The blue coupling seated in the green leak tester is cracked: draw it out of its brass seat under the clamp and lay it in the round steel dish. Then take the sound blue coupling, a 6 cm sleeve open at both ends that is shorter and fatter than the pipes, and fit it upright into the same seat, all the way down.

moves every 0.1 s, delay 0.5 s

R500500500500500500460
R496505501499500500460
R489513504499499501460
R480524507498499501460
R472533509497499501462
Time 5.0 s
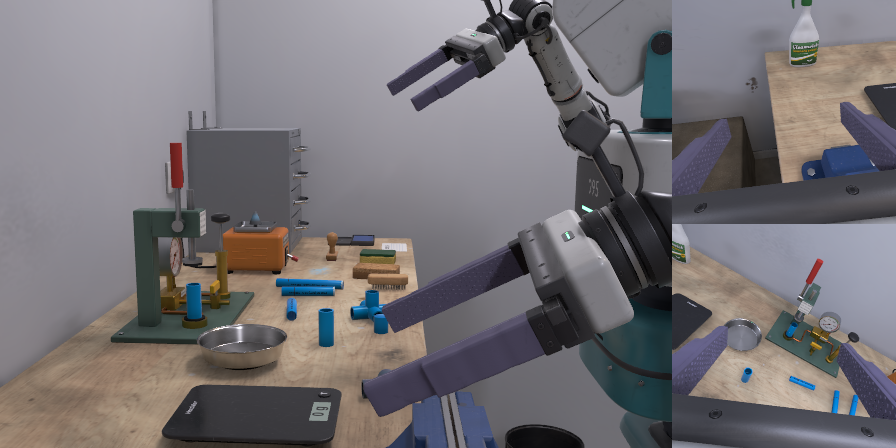C509 R530493567416553492477479595128e626507613 L510545380414547519515489598128e612573356

R468536510496499501500
R468538511496499502500
R467538511496499502500
R466538510496499502500
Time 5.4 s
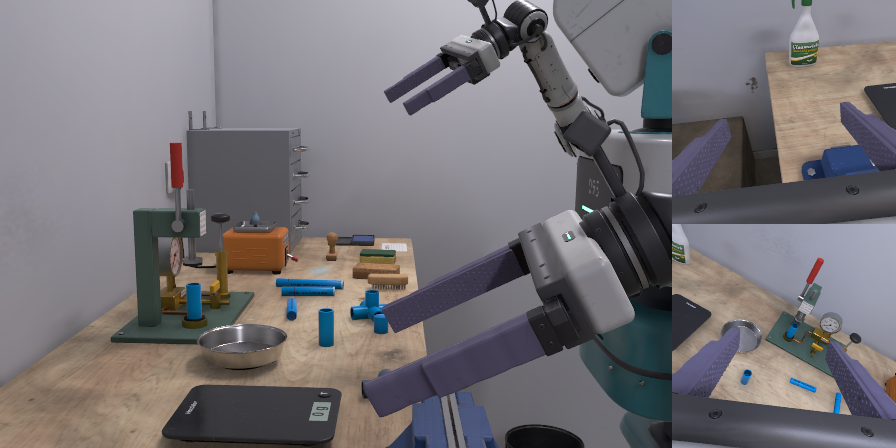C509 R525499569415552490477481595082e623513615 L510545380414547519515489598128e612573356

R467537510497499501500
R467537510497499501500
R466537510497499502500
R465537510497499502500e497505499
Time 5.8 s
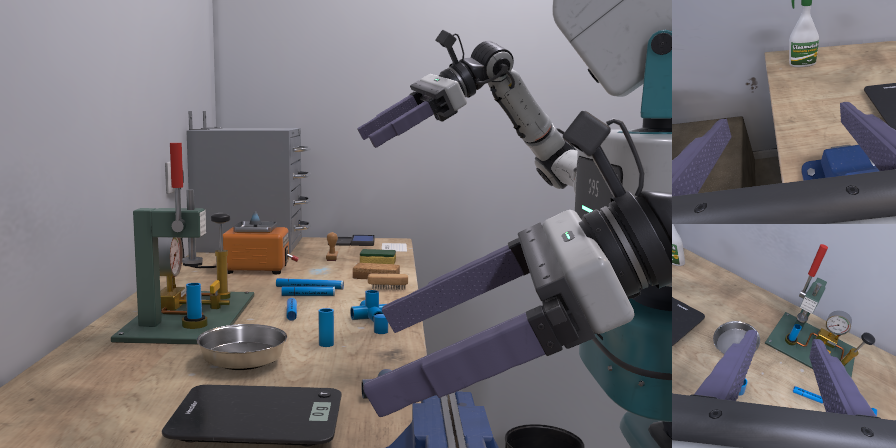C509 R511515573415550485475486596063e615530617 L510545381414547519515489598128e612573356

R465537509497499502500e494504499
R465535510497500502500e485517496
R464535509496500501500
R463535508497499501500
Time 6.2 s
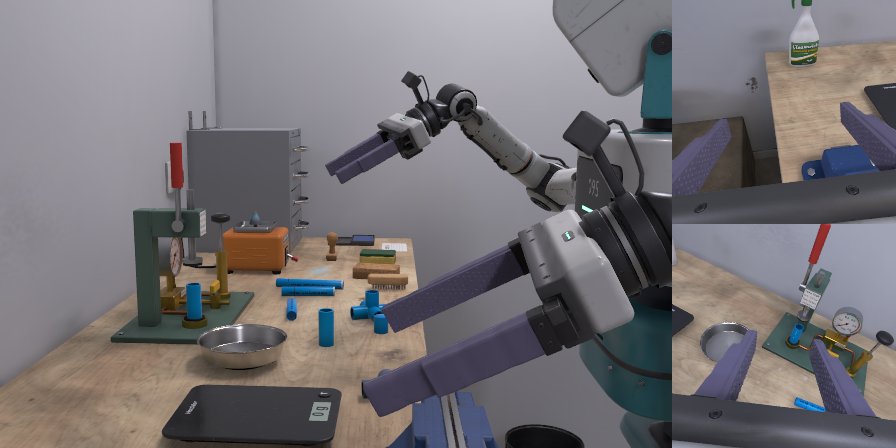C509 R494534578414547480473491596063e612540616 L510545380414547519515489598128e612573356

R463536508498499502500
R464536509498499502500
R464535508497500501500
R463534506497500501500
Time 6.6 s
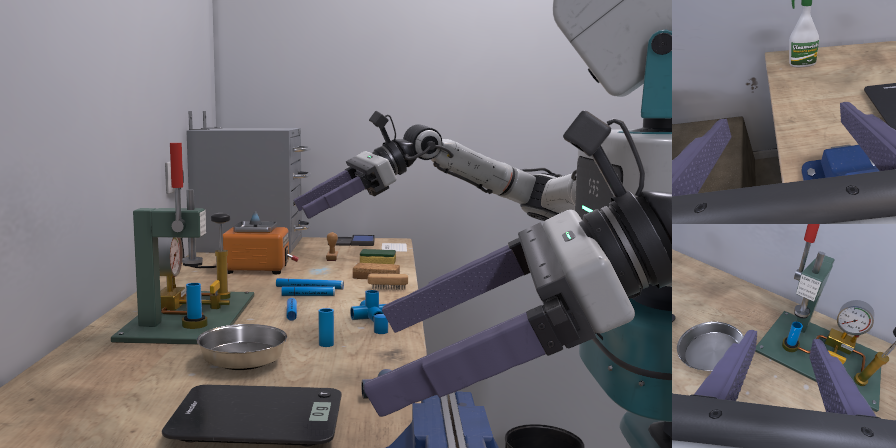C509 R480548581413545477472495596063e606547614 L510545380414547519515489598128e612573356

R462533503498500501500
R463530499
R469523497
R477515496
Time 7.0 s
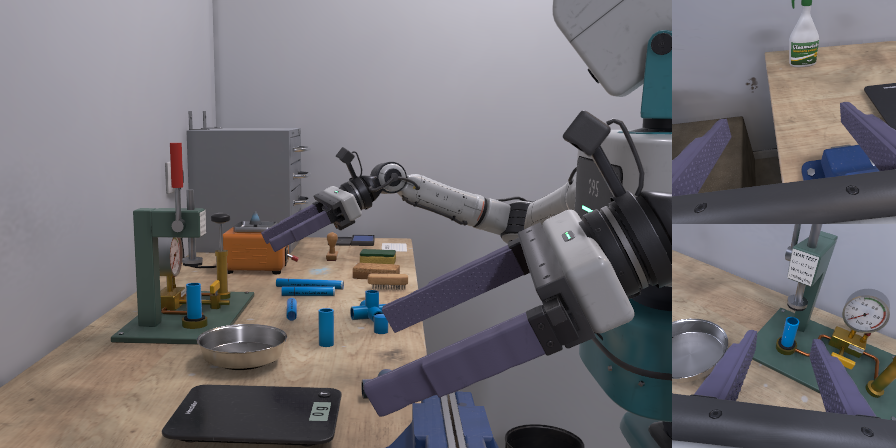C509 R464565584413542474470498595063e594560607 L510545380414547519515489598128e612573356

R486508498
hold
hold
hold
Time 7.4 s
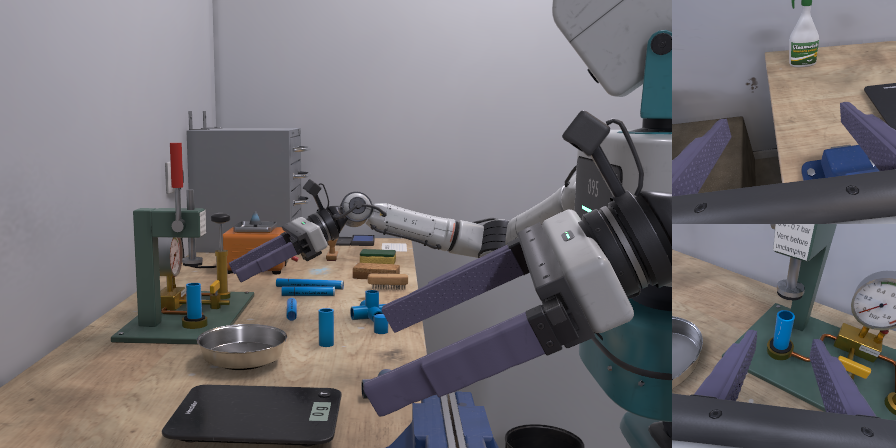C509 R449578584413541472470500595063e581566598 L509545380414547519515489598128e612573356

R500499500
R498500499
R492503497
R485506495499500500500
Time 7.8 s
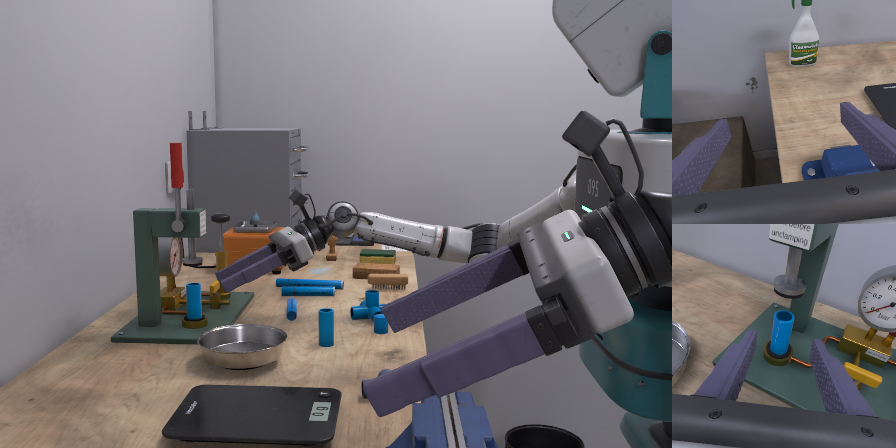C509 R445580583413541473470500595063e578567595 L510545380414547519515489598128e612573356

R478508492
R475510490
R478508492500500501500
R483507495
R487506497
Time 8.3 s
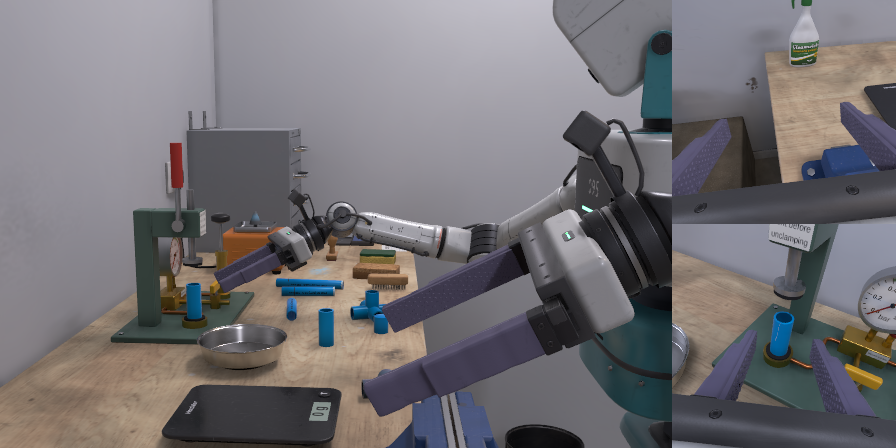C509 R443581582413541473470500595063e574567593 L510545380414547519515489598128e612573356

R490504497
R495502498
hold
hold
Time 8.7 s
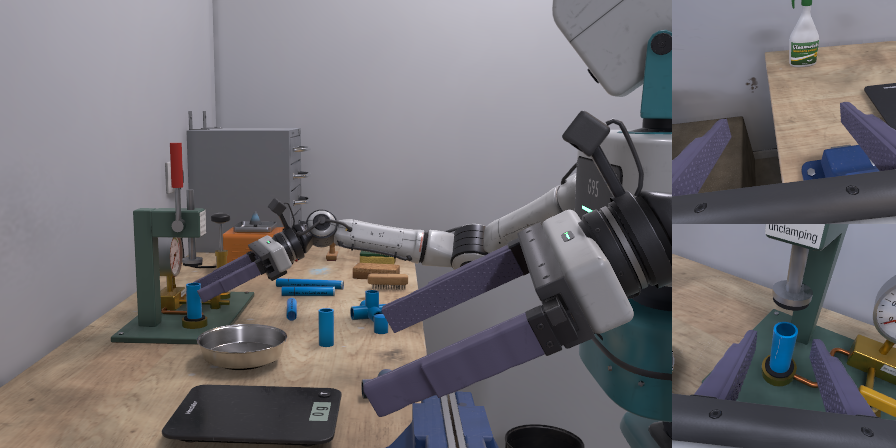C509 R433585579413540472470500595063e565566586 L509545380414547519515489598128e612573356

R500501500500500500460
R500501500500500500460
R500500500500500500460
hold
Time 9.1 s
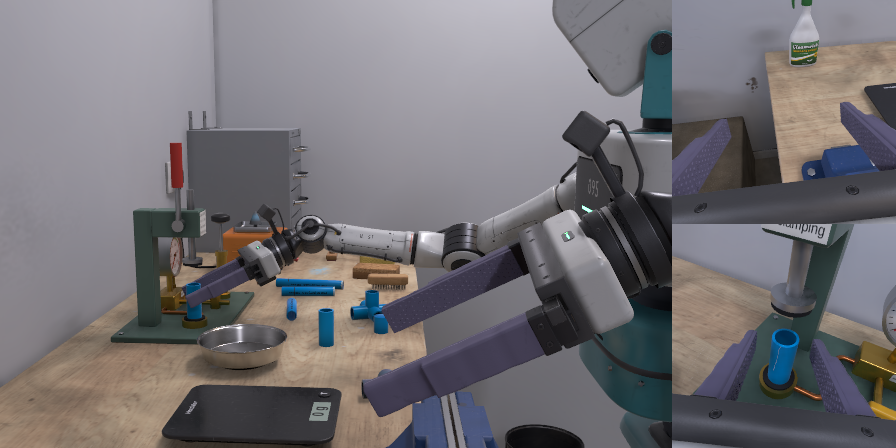C509 R430586578413540472470500595063e563565583 L510545380414547519515489598128e612573356

R500500500500500500460
R500500500500500500467
hold
hold
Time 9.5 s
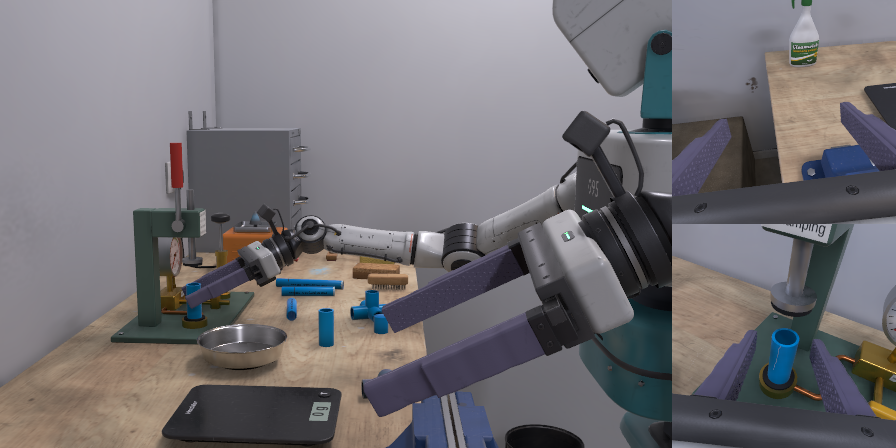C509 R430586578413540472470500595044e563565583 L510545380414547519515489598128e612573356

hold
hold
hold
hold
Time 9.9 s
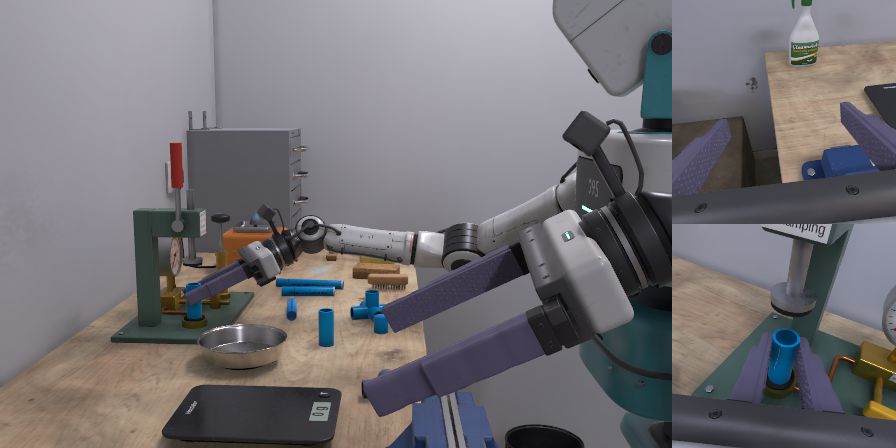C509 R430586578413540472470500595027e563565583 L510545380414547519515489598128e612573356

R500494500
R501488500
R505485502
R511485504
R522488507
R532490508500499499500
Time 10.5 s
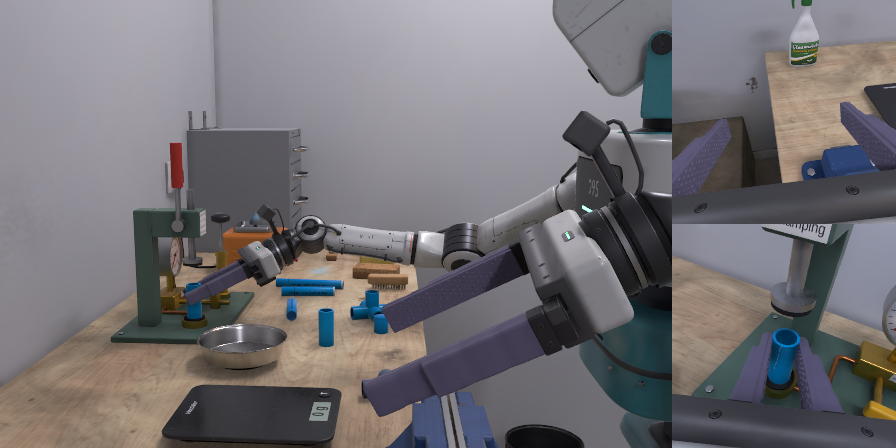C509 R430584578413540473470500595027e563565584 L509545380414547519515489598128e612573356

R535490497501498495500
R533491483503498491500e517495516
R527496469505497487500
R520501462506496484500
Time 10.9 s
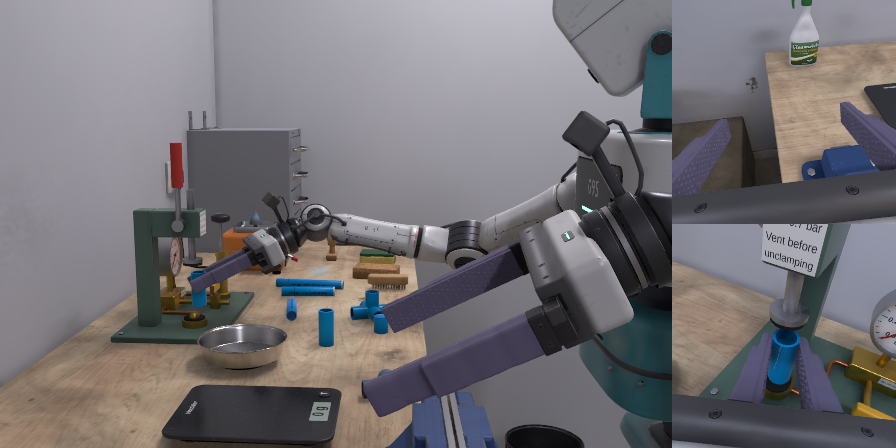C509 R437579580413540473470500596027e568564589 L509545380414547519515489598128e612573356

R517504459506496483500
R517503458506497484500
R518503458506497484500
R518503459506496484500
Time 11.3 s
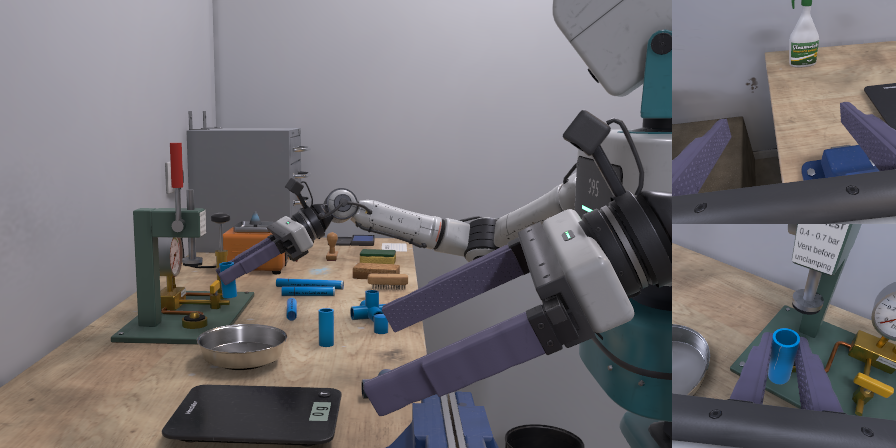C509 R450576571421554473467499594027e576563596 L510545380414547519515489598128e612573356

R517502461506496484500
R516502465505497486500
R513502473504498489500
R509501481503498492500
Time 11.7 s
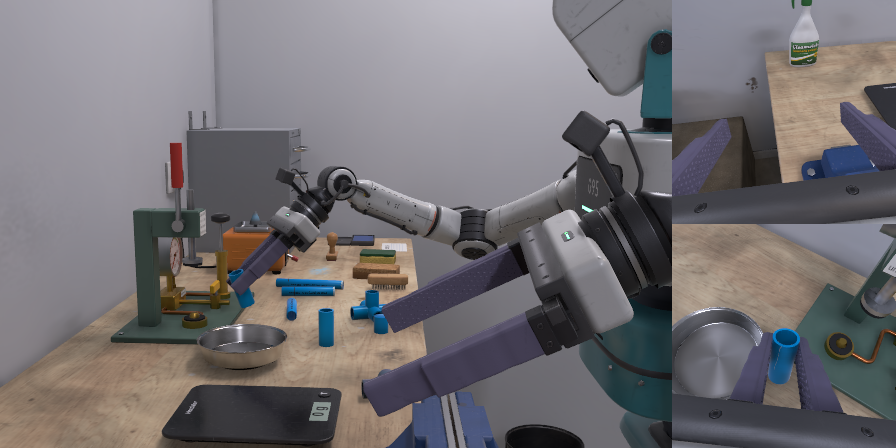C509 R458578553438574475463499593027e567558593 L510545380414547519515489598128e612573356

R504500491
hold
R500500500
hold
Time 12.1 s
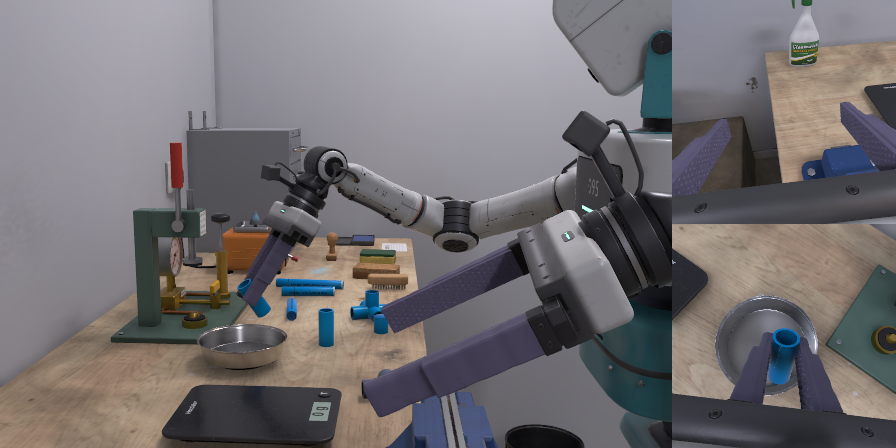C509 R464579539454586479459500591027e557553585 L510545380414547519515489598128e612573356

R499501500500500500509
R499509500
R499517500
R499523500
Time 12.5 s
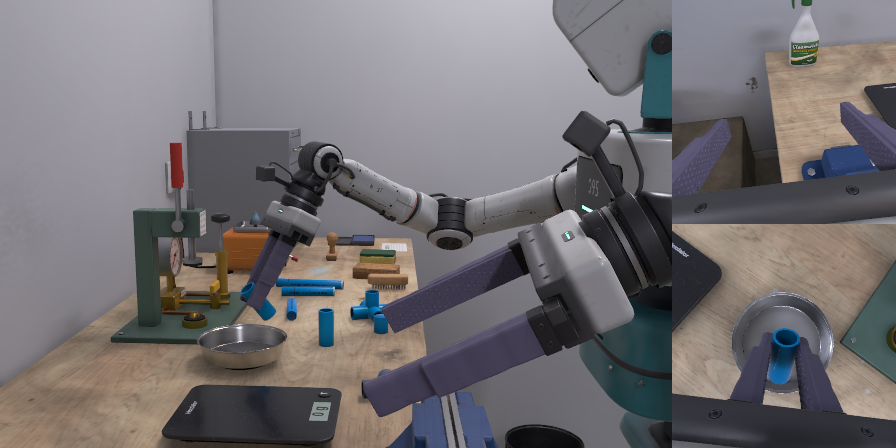C509 R465579538456587479458500591027e555552583 L510545380414547519515489598128e612573356

R499524500
R499520500500500500509
R498515499
R495511498
R492508496
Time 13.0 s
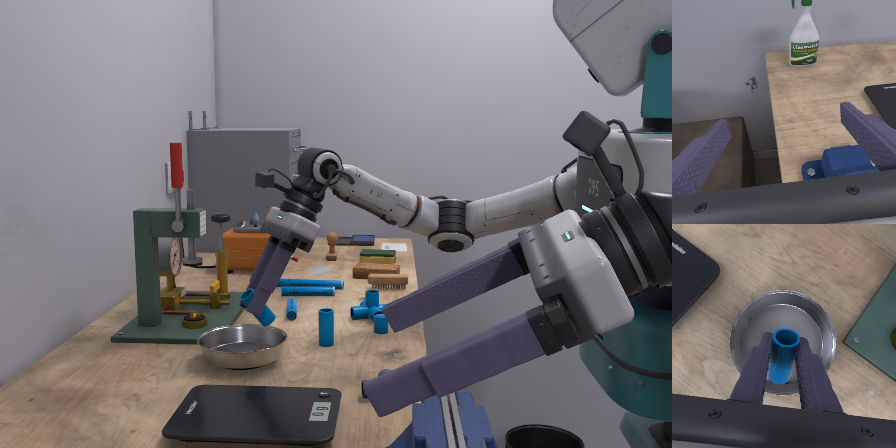C509 R464585538456587479458500591027e556555583 L510545380414547519515489598128e612573356

R491507496
R491508496
R493509497
R494509497
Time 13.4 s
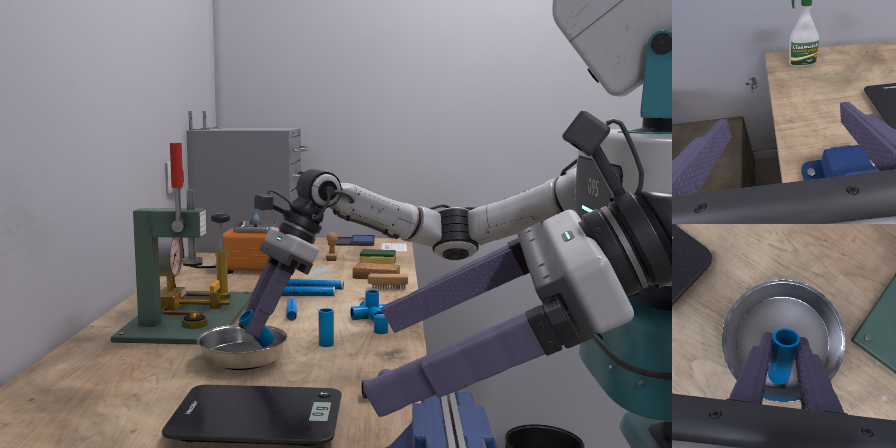C509 R463592538456587479458500591028e557557582 L510545380414547519515489598128e612573356

R497506499
R499503499
R500501500
hold
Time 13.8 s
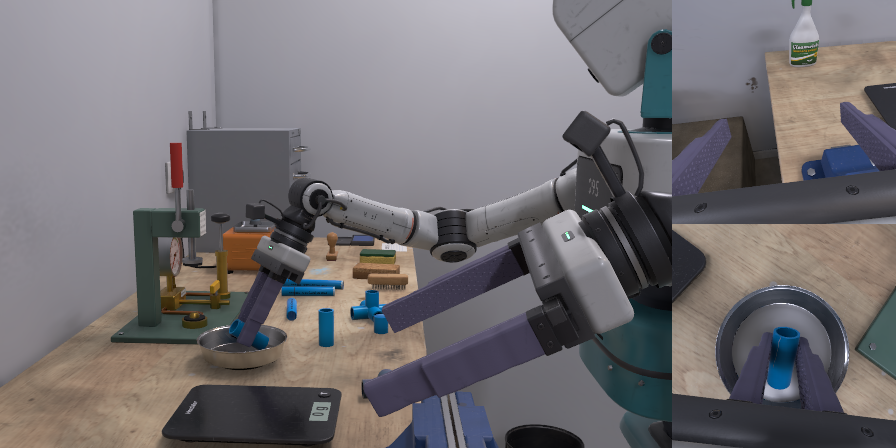C509 R460595536456587479458500591027e555558579 L510545380414547519515489598128e612573356

R500500500500500500529
hold
R500500500
hold
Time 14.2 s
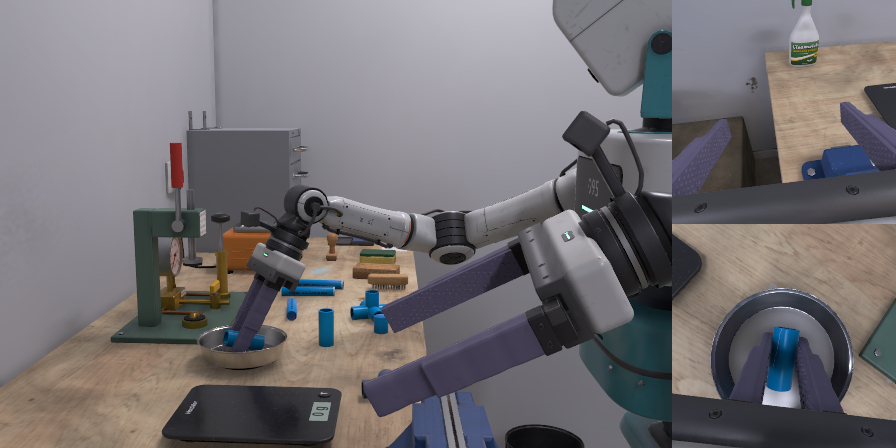C509 R458597535456587480458500591027e555558578 L510545380414547519515489598128e612573356

hold
hold
hold
hold
R503490502500500500506
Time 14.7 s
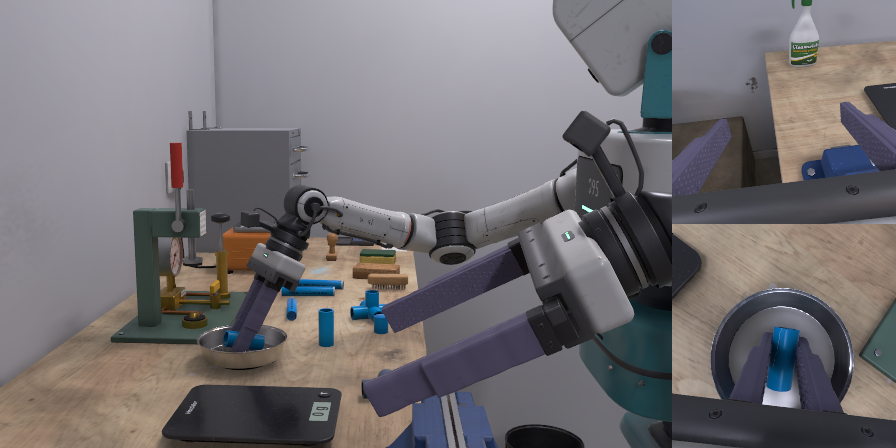C509 R458597535456587480458500591055e555558578 L510545380414547519515489598128e612573356

R507479504e501497504
R513469506e503494509
R519467510499500501500
R528476517498499504500
R537490523496498507500
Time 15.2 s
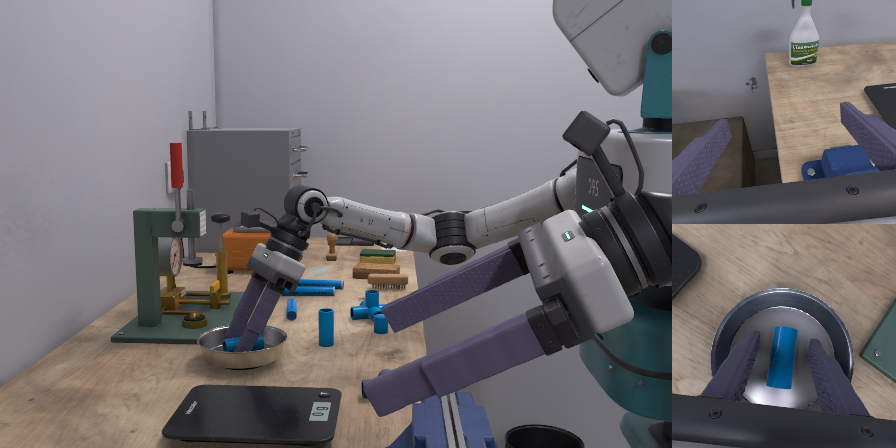C509 R459596536456587480458500591056e555557579 L509545380414547519515489598128e612573356

R541500526495497509500
R543504527494497509500
R544506527494497509500
R542506527495497509500
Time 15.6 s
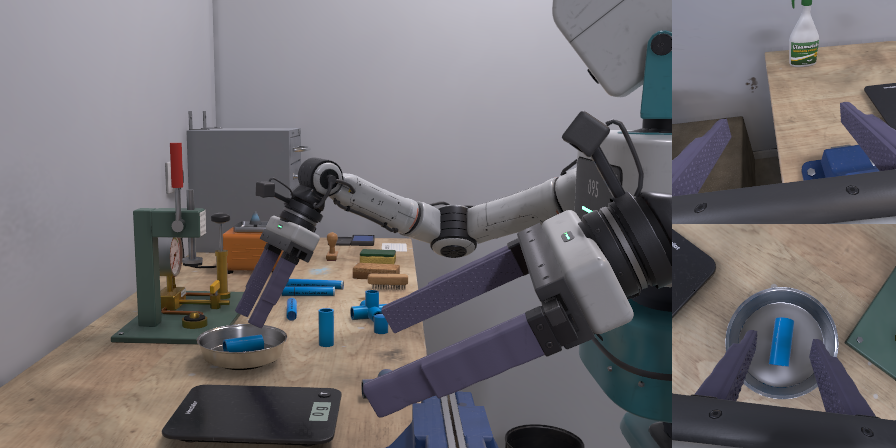C509 R469583541452585477457500590062e560556587 L509545380414547519515489598128e612573356

R537505523496497508500
R531504519496497507500
R527504517496498506500
R523503513497498504500
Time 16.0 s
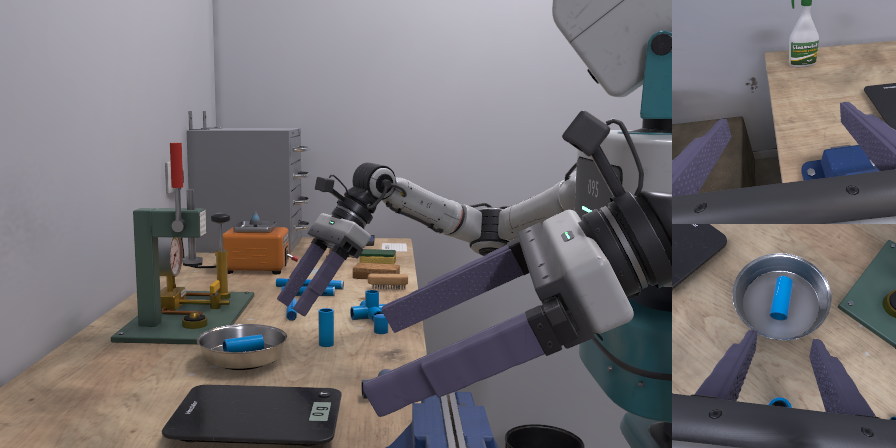C509 R486584552442576470454501589062e587558605 L509545380414547519515489598128e612573356

R517501509498498503500
R508500506
R502500503500500501500
hold
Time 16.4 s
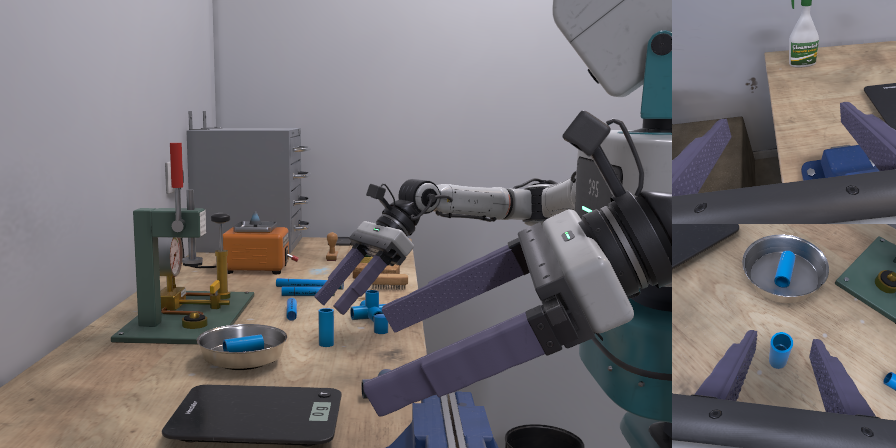C509 R500586561435567463451500587062e613540616 L510545381414547519515489598128e612573356

hold
R494505496
R488511493
R483518491
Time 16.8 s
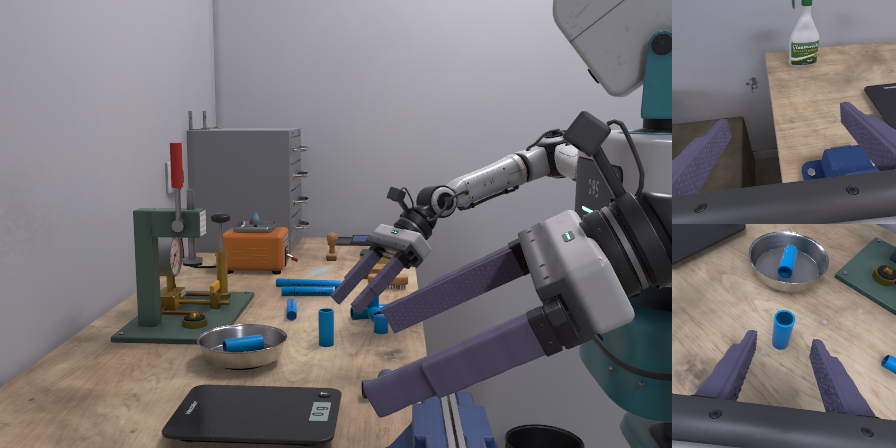C509 R505586564434564461450500586062e616521616 L510545380414547519515489598128e612573356

R479519489
R481516488
R486512490
R490510493
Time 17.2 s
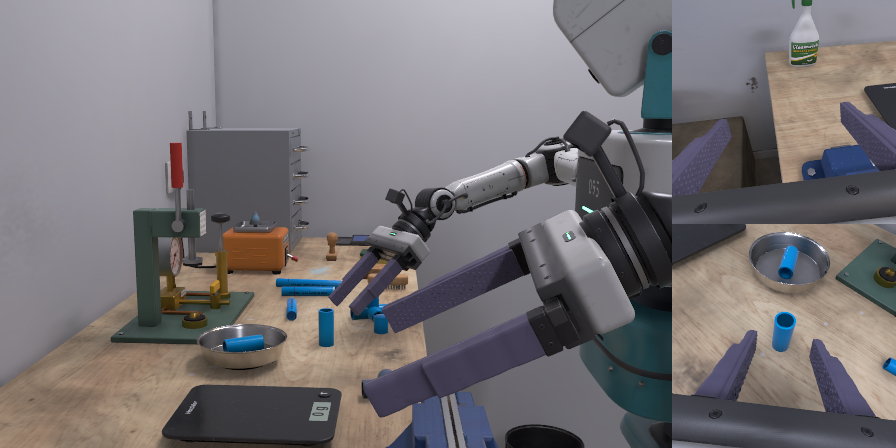C509 R502588562434564461449500586062e616533617 L510545380414547519515489598128e612573356

R492508495
R496505498
hold
hold
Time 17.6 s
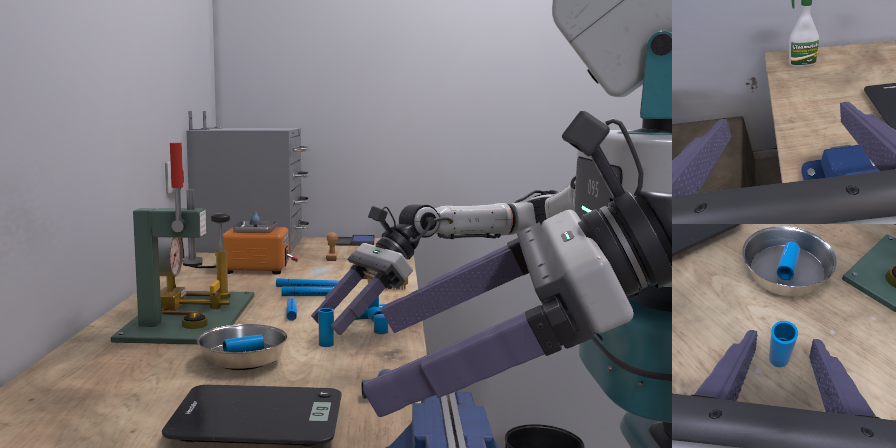C509 R494596557434564461449500586062e609555612 L510545380414547519515489598128e612573356

R500500500500500500460
R500500500500500500460
R500500500500500500460
hold
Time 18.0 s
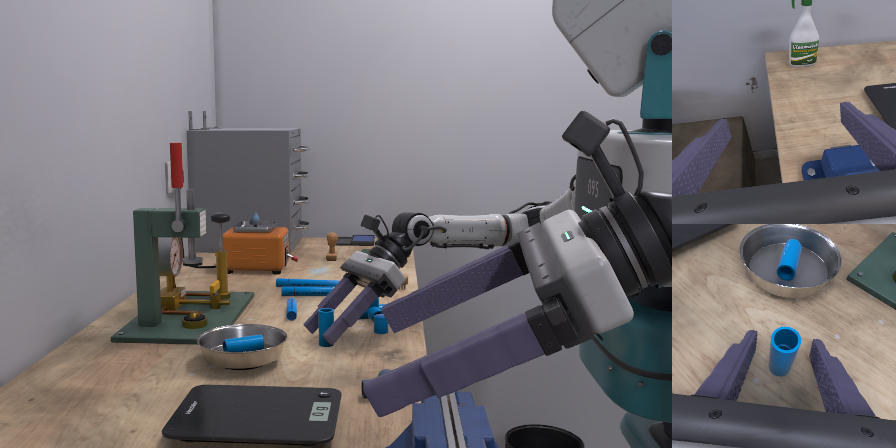C509 R493598556434564461450500586062e607559610 L510545380414547519515489598128e612573356

R500500500500500500460
R500500500500500500472
hold
hold
hold
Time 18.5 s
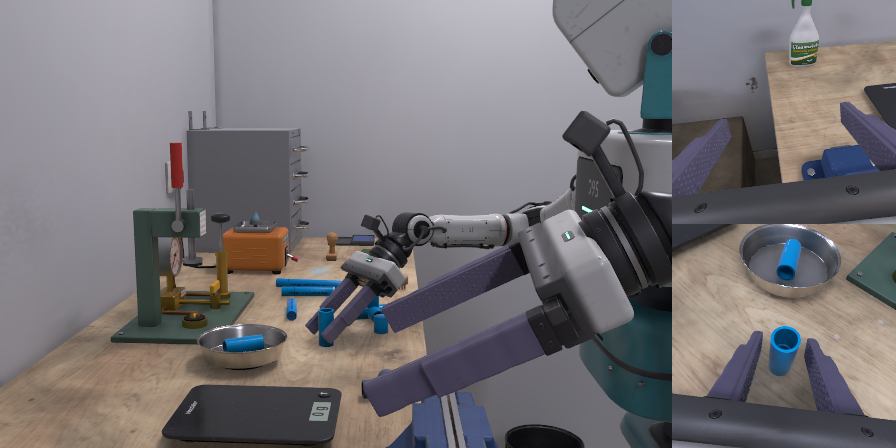C509 R493598556434564461450500586027e607559610 L510545380414547519515489598128e612573356

hold
hold
hold
R500490500
R500479500
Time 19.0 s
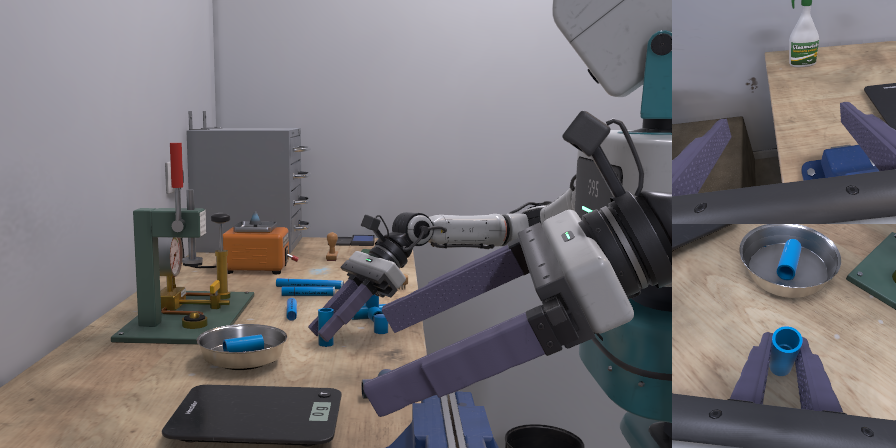C509 R493598556434564461450500586026e607559610 L510545380414547519515489598128e612573356

R497469501500501500500
R493465504500502500500
R481470512500506500500
R468478520500509500500
R460489525500511500500
R457496528500513500500
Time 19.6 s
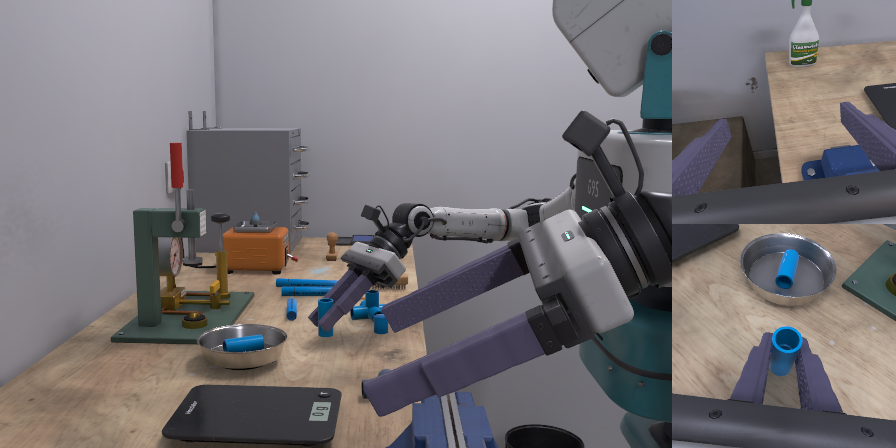C509 R492590556433564462450500587026e606556611 L510545380414547519515489598128e612573356

R456499529500514500500
R455499529500514501500
R455501527501513501500
R454503523501511501500
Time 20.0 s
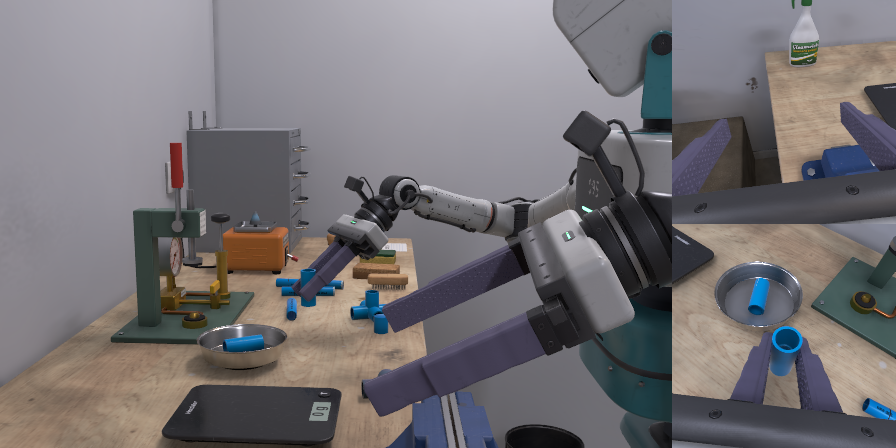C509 R480580564430565470461500592026e595558608 L510545380414547519515489598128e612573356

R455507514501508500500
R458510506500505500500
R468510501
R479508499501501501500
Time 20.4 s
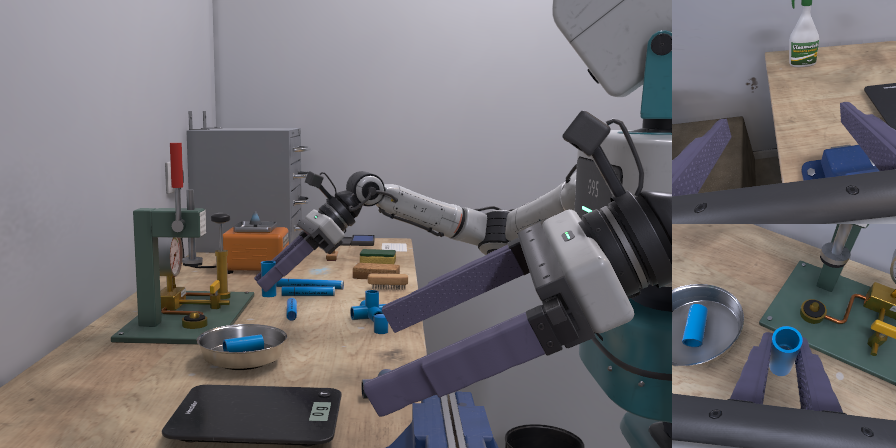C509 R458579577425565485481501598026e580561600 L510545380414547519515489598128e612573356

R489505499
hold
hold
hold
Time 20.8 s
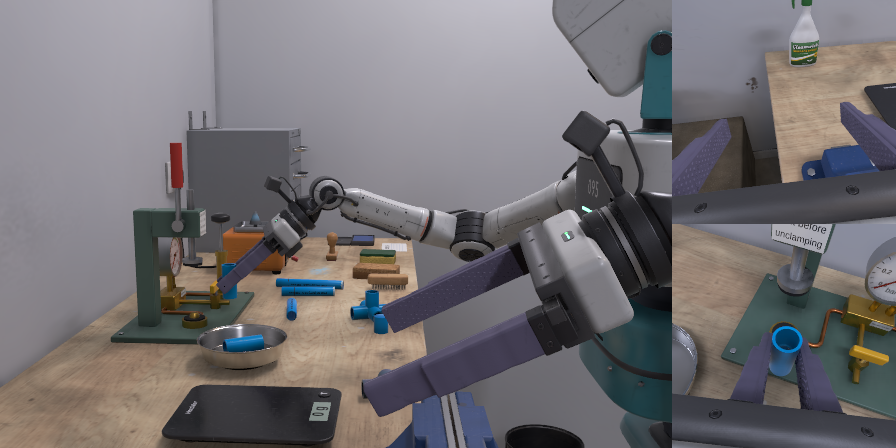C509 R442583580425565490487501599026e566560591 L509545380414547519515489598128e612573356

R492501499
R482502498
R477502497500500501500
R478502497
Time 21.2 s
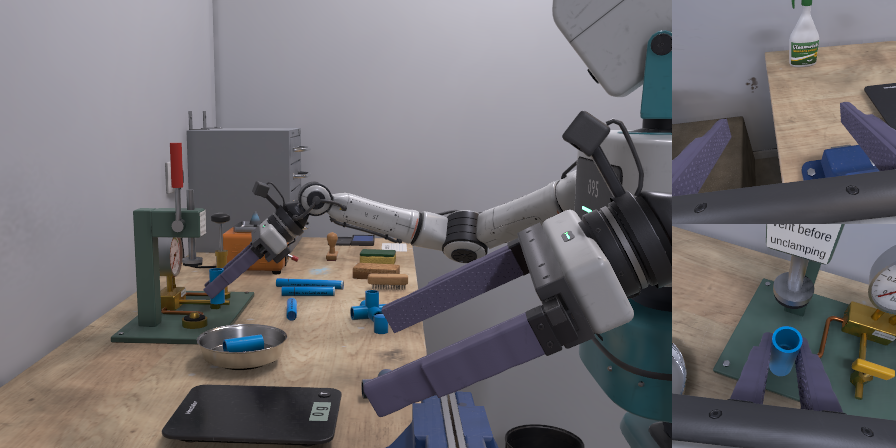C509 R440584579424565490487500599026e564559589 L510545380414547519515489598128e612573356

R485506498
R492509499
R496510500
R499510500
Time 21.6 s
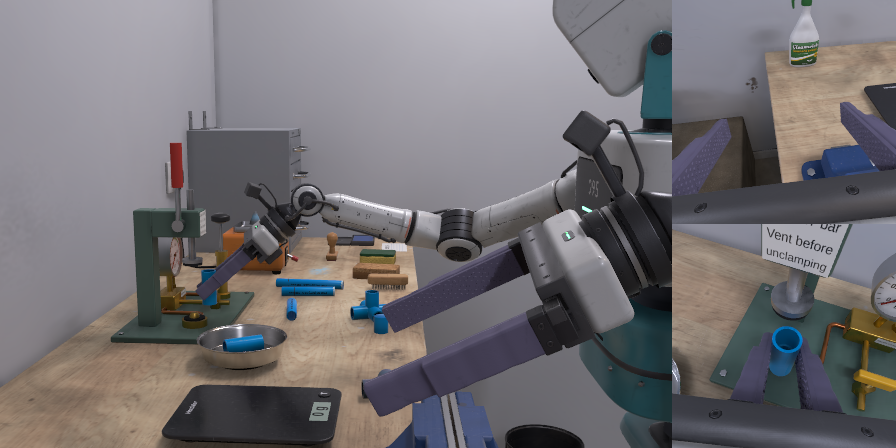C509 R432585578424564490487500599026e558557584 L509545380414547519515489598128e612573356

R500510500
R500508500
R500505500
hold
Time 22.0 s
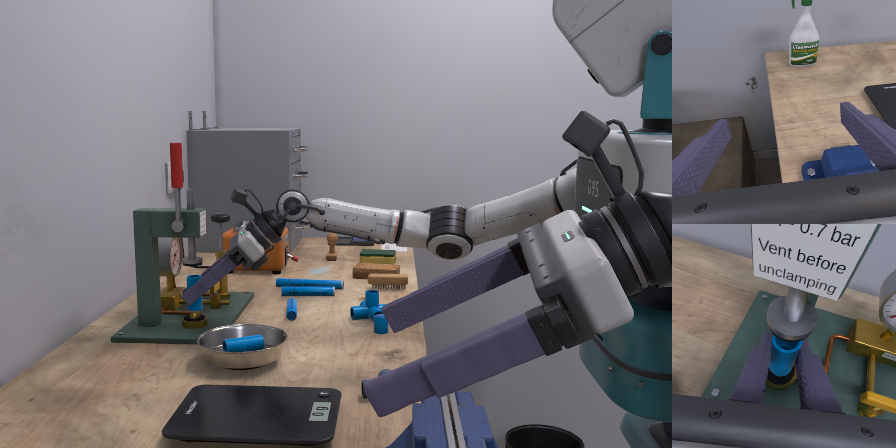C509 R429588578424564490487500599026e555556580 L510545380414547519515489598128e612573356

hold
R501503500500500499536
hold
hold
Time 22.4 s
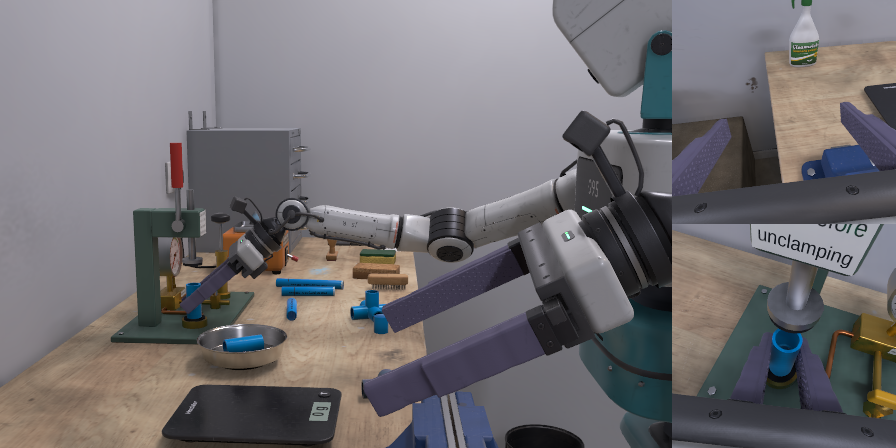C509 R429590578423564490487500599026e555557579 L510545380414547519515489598128e612573356

hold
hold
hold
hold
hold
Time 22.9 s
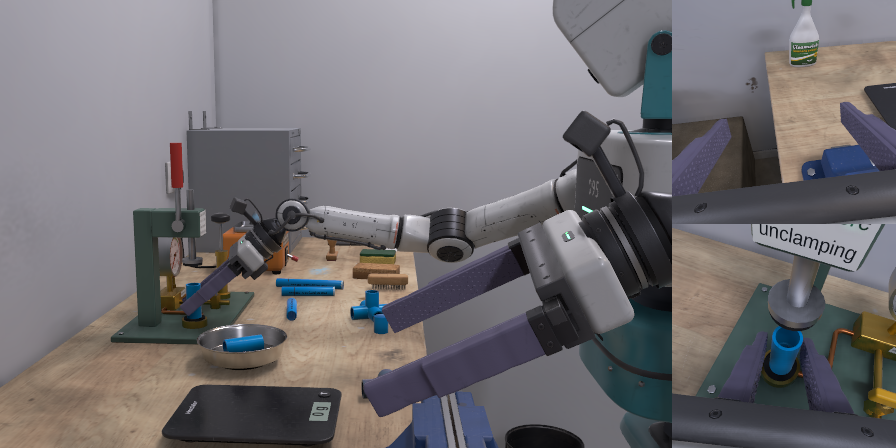C509 R429591578424564490487500599060e555557579 L510545380414547519515489598128e612573356

R506495501
R512490502
R517486503
R520483503
R525478503e519504518
R530474504
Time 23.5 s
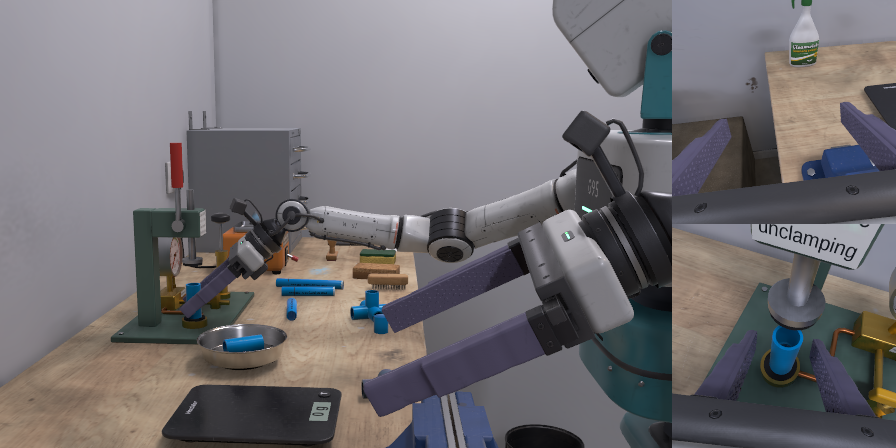C509 R429591578424564490487500599062e556557580 L509545380414547519515489598128e612573356

R531474504
R528477503
R521482502
R514488502
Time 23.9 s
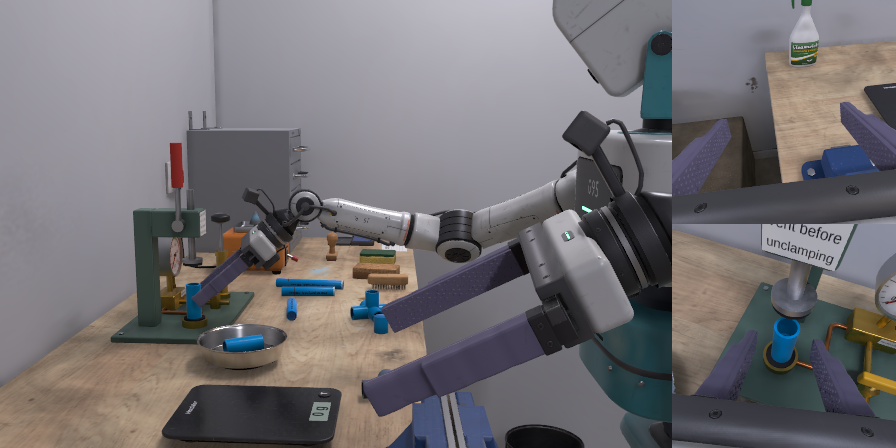C509 R439583579424564491487500599062e563559588 L509545380414547519515489598128e612573356

R507494501
hold
hold
hold
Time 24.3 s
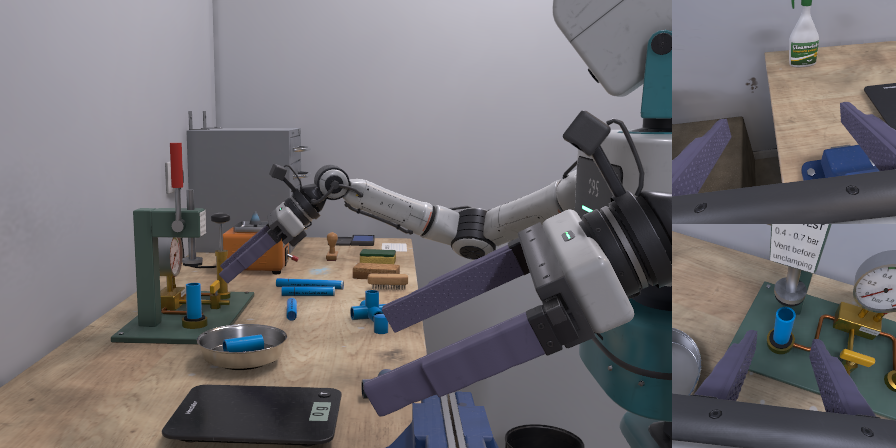C509 R450574581424564491487500599062e571558596 L510545380414547519515489598128e612573356

hold
R500500500
hold
hold
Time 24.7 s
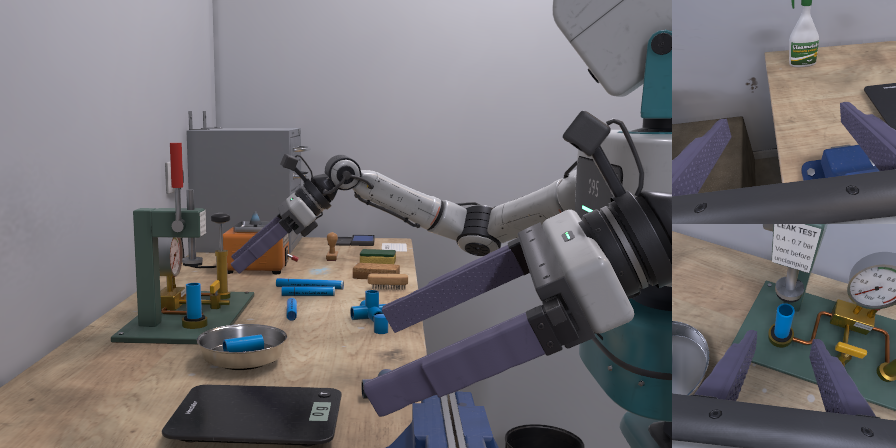C509 R453571581424564490487500599062e572558597 L510545380414547519515489598128e612573356

hold
hold
hold
hold
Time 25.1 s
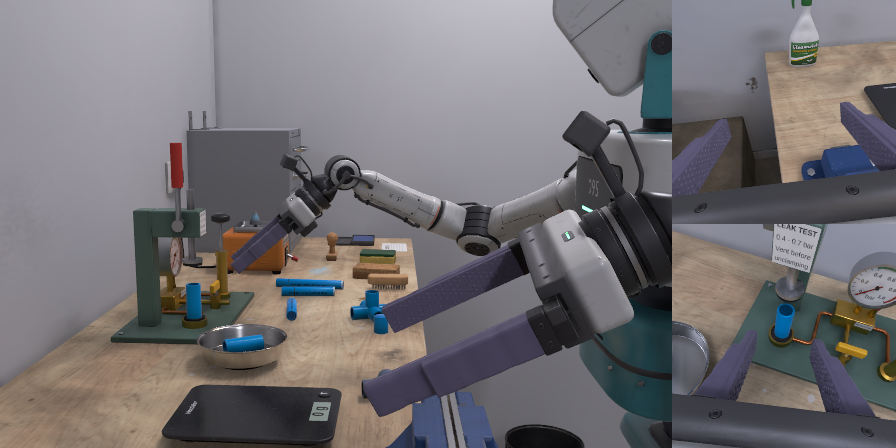C509 R453571581424564490487500599062e572558597 L510545380414547519515489598128e612573356

hold
hold
hold
hold
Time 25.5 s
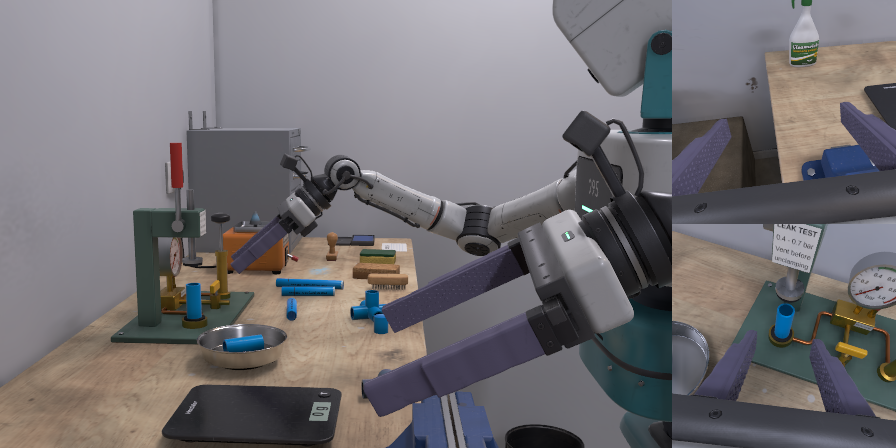C509 R453571581424564490487500599062e572558597 L510545380414547519515489598128e612573356

done
